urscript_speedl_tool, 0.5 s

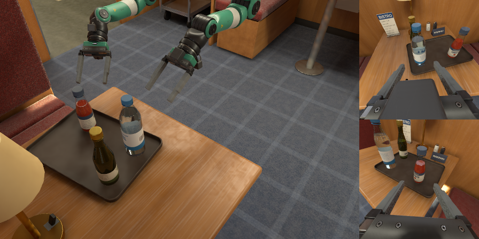R -306 586 811, -5 51 -86, -100 0 6, 80. L -65 542 686, -55 54 -64, -75 0 66, 80. Base. Camera 704, -1 69 72, 100 1 0

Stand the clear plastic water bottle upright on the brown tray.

halt
